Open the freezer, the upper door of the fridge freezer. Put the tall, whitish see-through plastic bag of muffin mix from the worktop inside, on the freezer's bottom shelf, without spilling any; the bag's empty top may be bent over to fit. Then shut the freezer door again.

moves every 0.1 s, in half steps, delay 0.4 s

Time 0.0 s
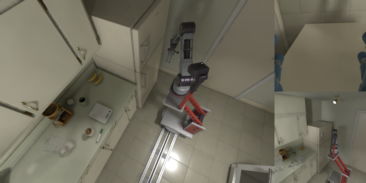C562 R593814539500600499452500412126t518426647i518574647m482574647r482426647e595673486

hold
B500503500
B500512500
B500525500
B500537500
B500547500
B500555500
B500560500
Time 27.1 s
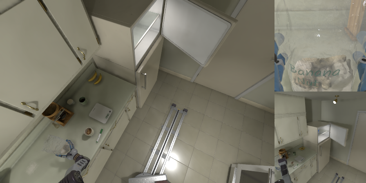C562 R315808271412505547547500588107t518440652i518563649m482563650r482436649e393716217

Rt500514498i500484500m500484500r500516500
Rt500511496i500484499m500484499r500516499
Rt500509496i500484498m500484498r500516498
Rt500511495i500482496m500482496r500518496
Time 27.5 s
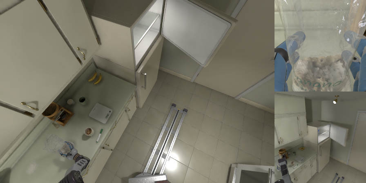C562 R315808271412505547547500588051t518475654i518541652m482541652r482458652e393716217

Rt500515495i500482495m500481495r500518495
Rt500512497i500485496m500484496r500516496
Ri500490498m500489498
Rt500502499i500497499m500492499r500507499
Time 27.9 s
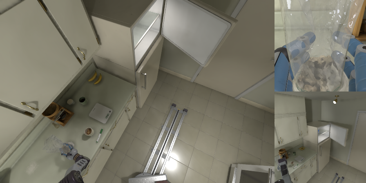C562 R315808271412505547547500588018t518488650i518522650m482522651r482478650e393716217

Rm500493499r500506499
Rm500492498r500507499
Rm500496498
Rt500509496i500486494m500486493r500512494
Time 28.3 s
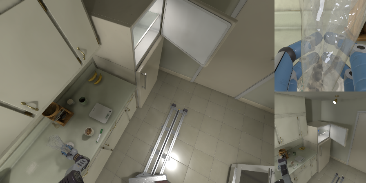C562 R315808271412505547547500588001t518496648i518513648m482509648r482491647e393716217

Rt500519490i500472486m500471484r500526485
Rt500527482i500461475m500460472r500537474
R500492500t500528481i500459473m500459471r500538473
R500480500i500459474
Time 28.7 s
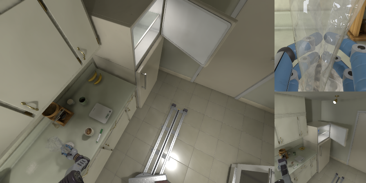C562 R315808271412505547547500588001t518497647i518513648m482510649r482492648e393716217

R500466500t500527482r500537474
R500454500
R502438498
R507428497
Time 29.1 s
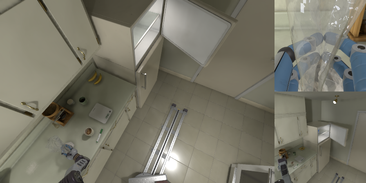C562 R316807271412505547547500588000t518498647i518514648m482509648r482493647e393715216

R517420493500496500500
R532410487500494502500t500526483i500458473
R543406482500492502500
R550406479500492500500
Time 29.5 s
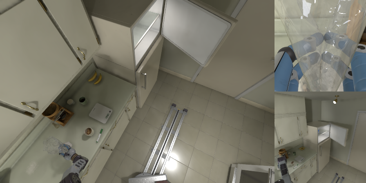C562 R316796270412505547547500588000t518499646i518514648m482509648r482493647e395707214

R552410478500492500500
R552410478502490502500
R552410478502490502500
R554410478500490502500
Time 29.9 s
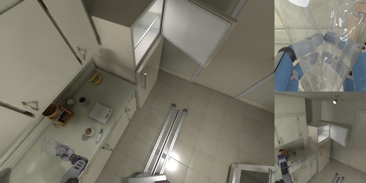C562 R323777267410505543543500590000t518499646i518514648m482509648r482493647e403690210

R557414474500488502500
R563420473502486502500
R569426470502486502500
R576434469502484502500
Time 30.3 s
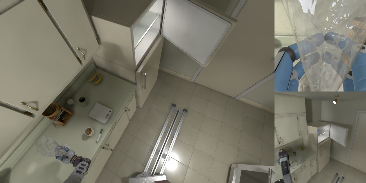C562 R335758262407504537537500593000t518500646i518515648m482509648r482493646e416673204

R578442468502482502500
R576448469500484502500
R563456471500486502500
R548466479502488502500
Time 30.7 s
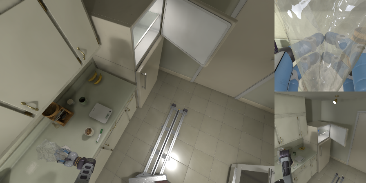C562 R349741256404502528528500596000t518499646i518515648m482509648r482493646e431660195

R528480490
R510492498500496502500
hold
Rr500536475
